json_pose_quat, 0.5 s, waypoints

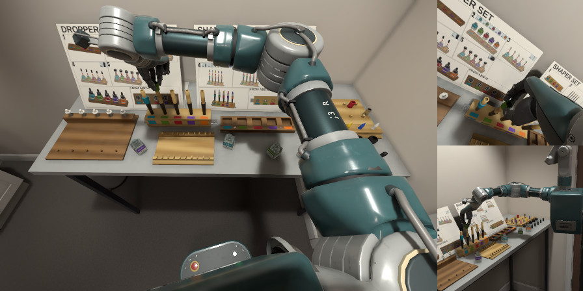R 627 61 181, 4 5 -100, 94 -35 2, 12, tips 15 34 124, 24 60 126, 6 60 125, -10 43 56, -22 42 51. Base. Camera 123 -19 533, 53 -14 -83, -25 -97 0
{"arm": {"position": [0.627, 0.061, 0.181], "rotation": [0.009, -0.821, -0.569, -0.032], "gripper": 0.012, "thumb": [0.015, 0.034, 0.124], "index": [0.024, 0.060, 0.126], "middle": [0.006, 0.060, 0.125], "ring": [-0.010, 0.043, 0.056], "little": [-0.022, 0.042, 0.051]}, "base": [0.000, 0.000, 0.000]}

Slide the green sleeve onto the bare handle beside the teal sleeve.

{"arm": {"position": [0.627, 0.060, 0.173], "gripper": 0.000, "thumb": [0.017, 0.047, 0.120], "index": [0.022, 0.053, 0.122], "middle": [0.006, 0.053, 0.122], "ring": [-0.011, 0.043, 0.055]}}
